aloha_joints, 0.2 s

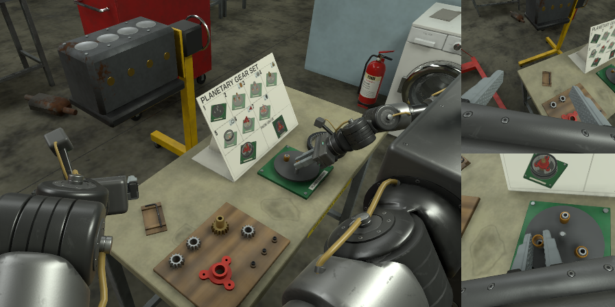R joints 20 56 -52 124 -24 -44 -109, 470 -242 77, 63 33 -70, 47 -88 0, 18. L joints 51 87 -29 132 -54 -3 -77, 491 382 403, 72 -40 -56, -53 -84 -8, 110. Torso joints 824. Base. Camera 45 527 821, 53 -56 -64, -72 -69 1
[0.886, 1.517, -0.498, 2.309, -0.951, -0.055, -1.350, 1.00, 0.348, 0.975, -0.902, 2.164, -0.413, -0.774, -1.908, 0.16, 0.824, 0.000, 0.000, 0.000]

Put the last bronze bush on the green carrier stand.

[0.886, 1.517, -0.498, 2.309, -0.951, -0.055, -1.350, 1.00, 0.341, 0.970, -0.903, 2.157, -0.400, -0.773, -1.923, 0.00, 0.824, 0.000, 0.000, 0.000]
